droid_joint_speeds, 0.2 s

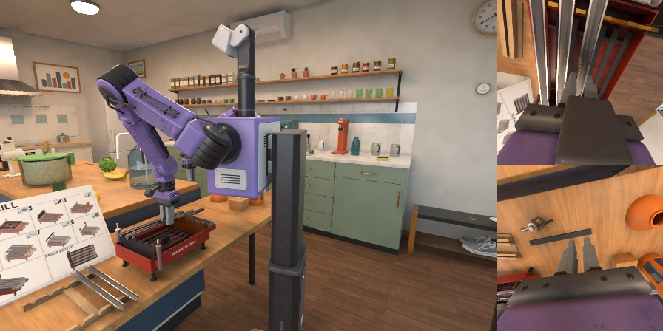R joints 131 51 26 101 94 69 25, 500 -341 183, 0 0 -100, -24 -97 0, 16. L joints 130 14 36 130 -66 -44 -2, 338 104 142, 1 3 -100, -97 24 0, 17. Torso joints 836. Base. Camera -255 868 540, 32 -93 -20, -95 -32 -1

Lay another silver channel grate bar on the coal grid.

[0.00, 0.01, 0.00, 0.00, 0.00, 0.00, 0.00, 0.83, -0.11, -0.12, -0.06, -0.06, -0.17, 0.12, 0.10, 1.00, 0.000, 0.000, 0.000, 0.00]
